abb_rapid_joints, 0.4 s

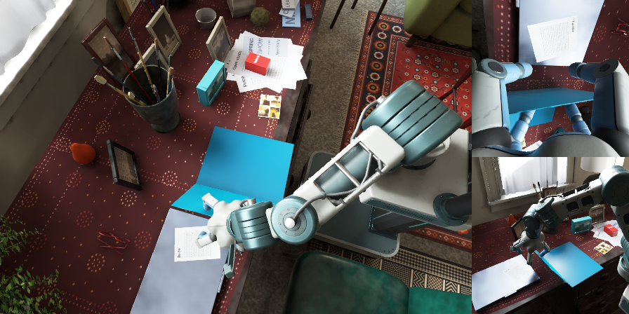R joints -40 -16 22 103 26 42 69, 534 395 180, 35 -4 -93, 78 -55 32, 83, tips 0 -51 157, 51 0 157, 0 51 157, -51 0 157. Torso joints 534. Camera 454 480 913, 12 -35 -93, -95 -31 -1
MoveAbsJ [-40.4,-15.6,21.6,102.5,26.0,42.3,69.5], vmax, fine, tool0;
g_MoveTo 83.1;
Set_thumb [0.0,-51.0,157.2];
Set_index [50.6,0.0,157.3];
Set_middle [0.0,51.1,157.3];
Set_ring [-50.6,0.0,157.5];
Set_torso [534.4];

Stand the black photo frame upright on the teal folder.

MoveAbsJ [-39.7,-15.0,25.8,106.9,13.4,25.2,86.8], vmax, fine, tool0;
g_MoveTo 84.5;
Set_thumb [0.0,-51.9,157.1];
Set_index [51.0,0.0,157.7];
Set_middle [0.0,51.8,157.7];
Set_ring [-51.7,0.0,157.7];
